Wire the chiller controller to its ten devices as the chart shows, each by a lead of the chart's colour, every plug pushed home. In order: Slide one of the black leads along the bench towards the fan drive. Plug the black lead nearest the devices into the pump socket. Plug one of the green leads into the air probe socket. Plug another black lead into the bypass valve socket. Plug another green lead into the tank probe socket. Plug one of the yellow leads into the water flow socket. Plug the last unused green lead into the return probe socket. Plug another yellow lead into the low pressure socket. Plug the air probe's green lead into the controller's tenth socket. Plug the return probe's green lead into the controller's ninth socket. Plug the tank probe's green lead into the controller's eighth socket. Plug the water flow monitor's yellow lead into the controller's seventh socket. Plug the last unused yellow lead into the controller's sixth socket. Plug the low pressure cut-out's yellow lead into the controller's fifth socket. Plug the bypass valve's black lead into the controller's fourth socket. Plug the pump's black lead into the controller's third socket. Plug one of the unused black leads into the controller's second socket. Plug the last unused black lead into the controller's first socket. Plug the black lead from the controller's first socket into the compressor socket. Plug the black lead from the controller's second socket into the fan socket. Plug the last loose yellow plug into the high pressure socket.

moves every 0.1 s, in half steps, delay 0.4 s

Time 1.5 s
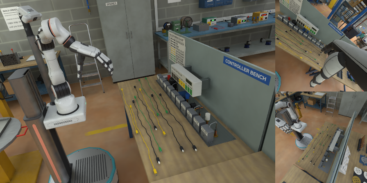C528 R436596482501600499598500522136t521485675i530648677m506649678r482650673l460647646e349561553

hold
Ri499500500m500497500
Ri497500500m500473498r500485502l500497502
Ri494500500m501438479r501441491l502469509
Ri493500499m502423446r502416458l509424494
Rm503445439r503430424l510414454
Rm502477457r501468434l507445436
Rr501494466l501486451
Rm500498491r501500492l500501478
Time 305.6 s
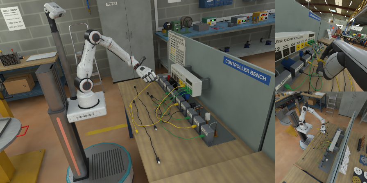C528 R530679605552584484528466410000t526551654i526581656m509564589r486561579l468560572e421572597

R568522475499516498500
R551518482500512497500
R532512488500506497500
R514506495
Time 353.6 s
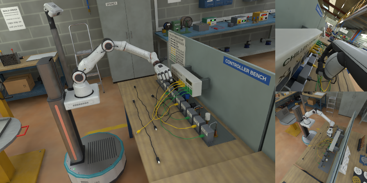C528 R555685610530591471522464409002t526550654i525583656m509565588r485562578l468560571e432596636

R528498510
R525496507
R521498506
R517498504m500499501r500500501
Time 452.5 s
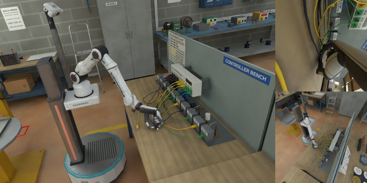C528 R515729518521561424597497524000t525551654i535582656m509561596r486557586l470557578e425597583

R498500501500500500500t504520490m500502498r499502498l500501498
R490506506
R488502508498498507500i493483490m500502498r499502499
R489486509
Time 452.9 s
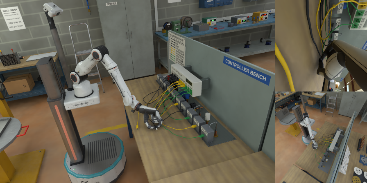C528 R514729519521561423597497524000t524551654i532582657m509562592r486558582l469559574e425597583

R496462511r500502499l500500499
R497446524498496501500i504480488r500501499
R495444539500492500500t504517492i503483490m500500499
R495436555499488498500t504512495i503487493r500501498l500501499
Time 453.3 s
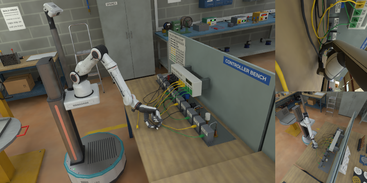C528 R514729520520562424597498524001t522551654i529582657m509564589r486560580l469559573e424595584

R494430569499486496500t504514494i503486492r500501499
R493428578499486496500t504516493i503484491l501500500
R493428578499484496500t504518491i503482490
R493428578499484496500t504520490i504480489m500500501
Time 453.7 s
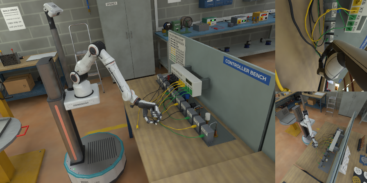C528 R513718526524561424596499529002t522551654i525583657m509564588r486561579l468559572e418585589

R492430579499484496500t504521489i504479488r499500500
R489436584499482496500
R487448588500482497500
R484462594502480499500
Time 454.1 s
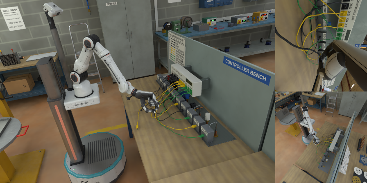C528 R513702542534559427592496540002t523550654i525583657m509564588r486562579l469560571e407575599

R482474598500480500500
R479488601501478502500
R478498602503478503500
R478504602502476506500t505521490
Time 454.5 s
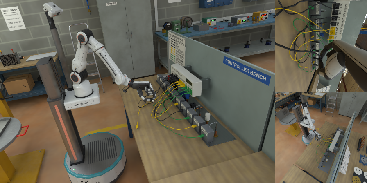C528 R512689561545557431586494551001t523551654i531582657m509564589r485562579l469560572e395567607

R478504602501476504500
R478504602503476503500
R478504602503476503500
R479504601503474503500
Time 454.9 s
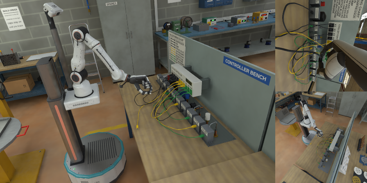C528 R508687584555558439576495564001t523551654i531582658m509564589r485562579l469560572e388564613

R478504602503474503500
R478504602503474503500t506521489
R478504602503472503500
R478506602503472503500
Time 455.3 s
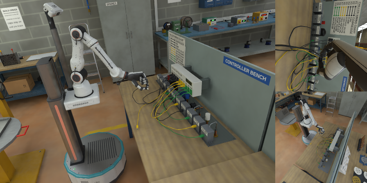C528 R504688606563559449564497576001t523551654i531582658m509564589r485562579l469560572e384563617

R479504601503472503500
R479504601503472503500
R479504601503472503500
R479504601503472503500
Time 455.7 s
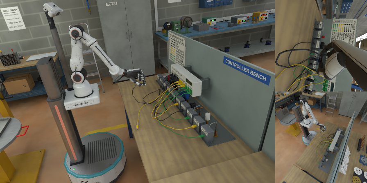C528 R499689629570560462549498587001t524551654i531582658m509564589r485562579l469560572e381562620

R479504601503472503500
R481504599503472500500
R479504601503472500500
R482506601503472503500t507521489
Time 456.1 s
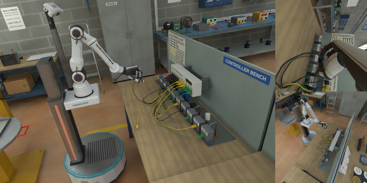C528 R495690652575562476531499595001t524551654i531582658m509564589r485562579l469560572e381562623

R486508600503472503500
R495516597501474502500
R502524599501476502500
R513532597501478502500
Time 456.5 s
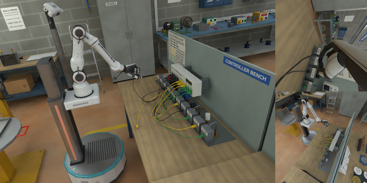C528 R491691675578562491512499599001t524551654i531582658m509564589r485562579l469560572e384563627

R522540592503480503500
R531544587503480503500
R538548583501482502500
R549546571502488499500
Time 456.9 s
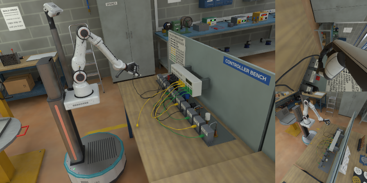C528 R491695697577563504495500600001t525551654i531582657m509564589r485562579l469560572e394568635

R554542559502490499500
R557536544503492497500
R555530532
R543520518503498497500
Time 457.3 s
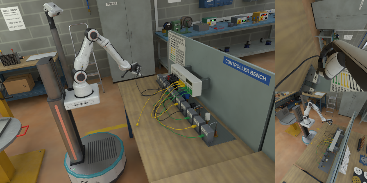C528 R499706716575564513483501598001t525551654i531582657m509564589r485562579l469560572e408578646

R528510510503498497500
R514504504t507521489i499479487
hold
Rt507519491i500482490m500500499
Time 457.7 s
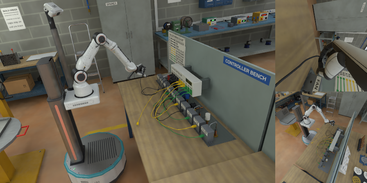C528 R511713725576563516479501598001t525551654i531582657m509564589r485562579l469560572e418587651

Rt505515493i502488494m500500498r500501499l500500499
Rt502512494i501490495
Rt501511495i499490495r500500499
Ri501491496m500500501l501500501
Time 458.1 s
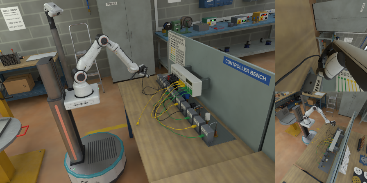C528 R514714726576563517478500598002t527550655i525582657m509564589r485562579l469560572e419589651

R499498496r500499501
hold
hold
hold
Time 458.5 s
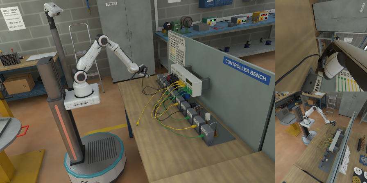C528 R514714726576562517478500598002t527550655i525582657m509564587r485562578l468560571e419589651

hold
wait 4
Rt501511495
hold
hold
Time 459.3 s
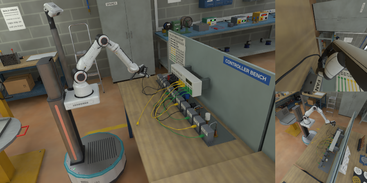C528 R514715726576562517478500598002t526550655i525582657m509564588r486561579l468560572e419589651

hold
hold
hold
hold
Rt501511495i502490495
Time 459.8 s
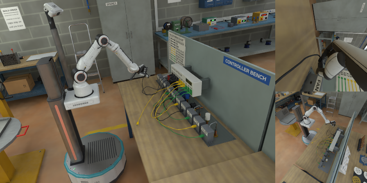C528 R514715726576562517478500598002t526550655i525583657m509564588r486561579l468560572e419589651

hold
hold
hold
hold
hold
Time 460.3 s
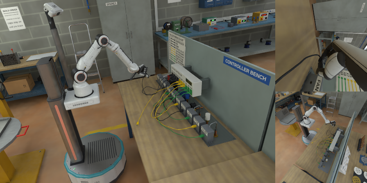C528 R514715726576562517478500598002t525550655i525583657m509564588r486561579l468560572e419589651

hold
hold
hold
Rt501511495
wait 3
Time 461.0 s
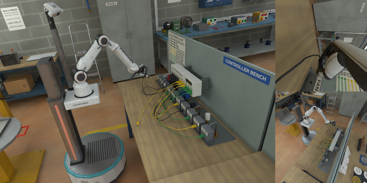C528 R514715726576562517478500598002t525550655i526583657m509564588r486561579l468560572e419589651

hold
hold
hold
hold
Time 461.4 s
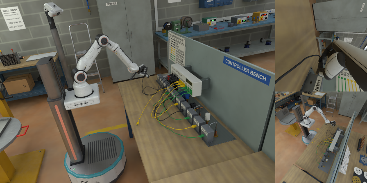C528 R514715726576562517478500598002t524550655i526583657m509564588r486561579l468560572e419589651

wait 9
Rt501510495
hold
hold
hold
hold
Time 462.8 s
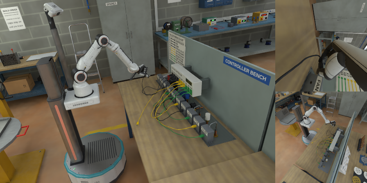C528 R514715726576562517478500598002t524550655i526583658m509564588r486561579l468560572e419589651

hold
hold
hold
hold
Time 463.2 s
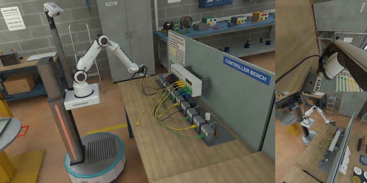C528 R514715726576562517478500598002t523550654i526582657m509564588r486561579l468560572e419589651

hold
hold
hold
hold
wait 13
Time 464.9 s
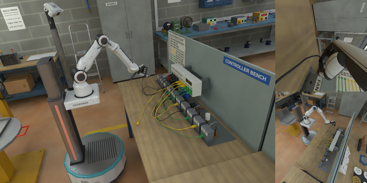C528 R514715726576562517478500598002t522550654i526583657m509564588r486561579l468560572e419589651

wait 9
R505502490
R514508483502500499500
R529516469t502511495i502489494m500500501
R541524459t502510496i502490495
R549530449500498497500t502511495i502489494
R550530448
R545522461t502513494i502487493
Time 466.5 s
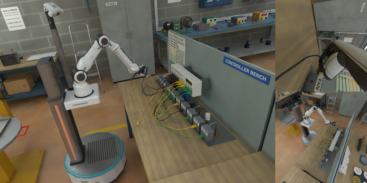C528 R516716724576562517478500598002t522550654i526583657m509564588r486561579l468560572e422591650

R536514477502500499500t502510496i502490495m500500499
R528506489t502511495i502489494
R524502495t502510496i502490495
R518498500
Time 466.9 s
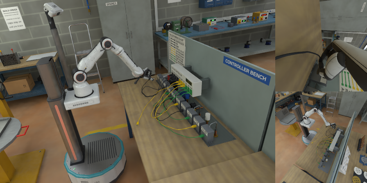C528 R525722715577561518477500597002t522550654i526583657m509564589r486561579l468560572e428596647

R514498501m500500501
R508498501
R506498500
R506496500
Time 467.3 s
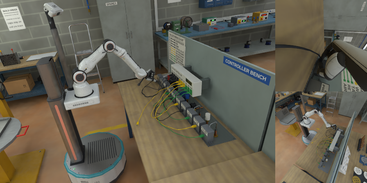C528 R533725712577561518477500597002t522550654i525583657m509564588r486561579l468560572e433601645

R506496500t502513495i502488494
R506496500t502515494i502486493
R506496500t503517492i503484491
R506496500t503519491i504482490
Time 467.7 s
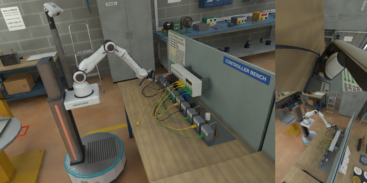C528 R535725712577561518477500597002t522550654i526582657m509564589r486561579l468560572e433602645

Rt503521490i504481489
Ri503480488
hold
Rt503521490
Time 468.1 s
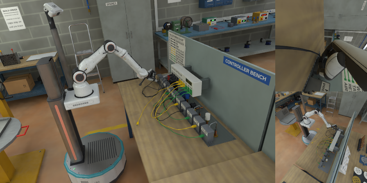C528 R536725712577561518477500597002t522550654i525582657m509564589r486561579l468560572e434602645

R501500504i495483490
R504500505
R508500506t504522489
R511500506
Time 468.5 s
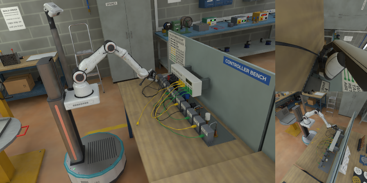C528 R536724712577561518478500597001t522550654i535580657m509564589r486561579l468560572e434602645

R515500508
R518500508
R521498508
R522498507
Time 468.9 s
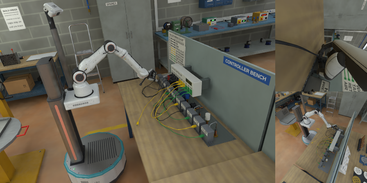C528 R537724712577561518478500598001t522550654i537579656m509564589r486561579l468560572e434603645

hold
hold
R517496507
hold
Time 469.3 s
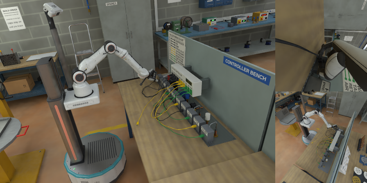C528 R538725712577561518477500597001t522550654i537579656m509564589r486561579l468560572e435604645

hold
R514496507
R510496505
R507496505
R503496503
R501496504
R501496504
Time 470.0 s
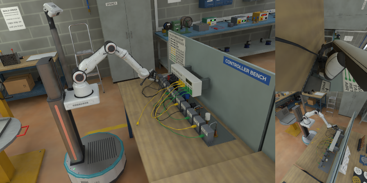C528 R538725712577561518478500597001t522550654i537579656m509564589r486561579l468560572e435604645

R501496507
R499496508
hold
hold
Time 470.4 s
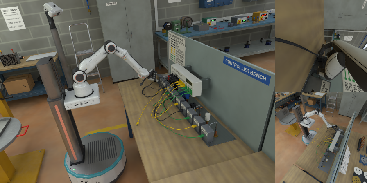C528 R538725712577561518478500597001t522550654i537579656m509564589r486561579l468560572e434604645

R500496503
R500496497t504517492i493485491
R500498497t501506498i495493497
Rt501499500i501500500
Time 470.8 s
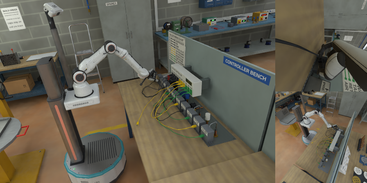C528 R538725712577561518478499598001t522550655i537579656m509564589r486561579l468560572e434604645

Rt501498500i503500500
Rt501498500i503501500
Rt500498500i501502500
Rt501497500i499506500m500499505r500498503l501498503
